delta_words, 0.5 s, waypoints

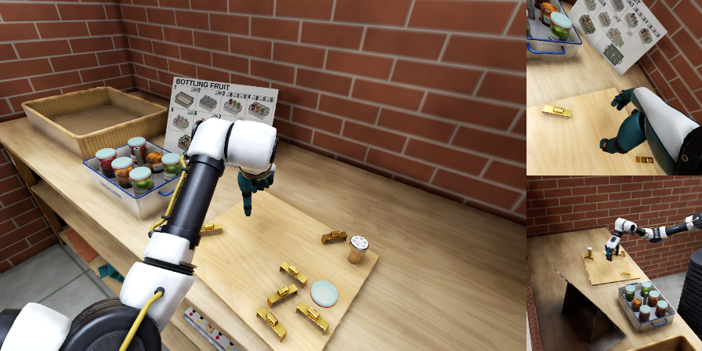R -16 391 476, 0 100 -1, 5 0 100, 68, tips 15 5 124, 24 88 125, 6 88 125, -10 40 66, -21 39 60. Base. Camera 525, 2 56 83, 100 -4 0

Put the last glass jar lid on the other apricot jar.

R right 147 down 23 near 138 tipaway 0 open 1t500500500i500500500m500500500r500500500l500500500
